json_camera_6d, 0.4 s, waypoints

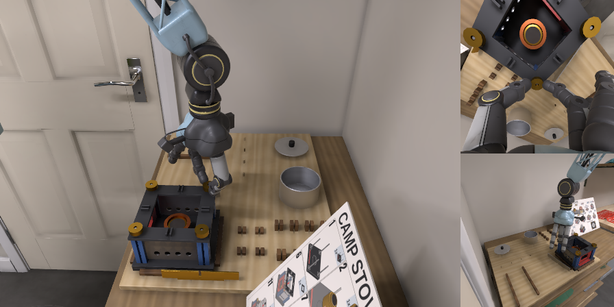R -48 61 771, 0 80 60, -57 -50 66, 21, tips 0 -24 175, 30 113 166, 0 20 177, -30 112 166. Base. Camera 634, -2 -81 -58
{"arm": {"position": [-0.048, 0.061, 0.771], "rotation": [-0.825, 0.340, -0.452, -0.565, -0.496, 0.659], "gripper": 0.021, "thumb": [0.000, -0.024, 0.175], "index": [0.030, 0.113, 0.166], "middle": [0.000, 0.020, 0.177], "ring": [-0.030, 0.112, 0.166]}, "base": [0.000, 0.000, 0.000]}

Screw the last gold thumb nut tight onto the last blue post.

{"arm": {"position": [-0.047, 0.060, 0.770], "rotation": [-0.952, -0.158, 0.260, 0.303, -0.586, 0.752], "gripper": 0.006, "thumb": [0.000, -0.015, 0.172], "index": [0.030, 0.100, 0.174], "middle": [0.000, 0.006, 0.172], "ring": [-0.030, 0.099, 0.174]}, "base": [0.000, 0.000, 0.000]}
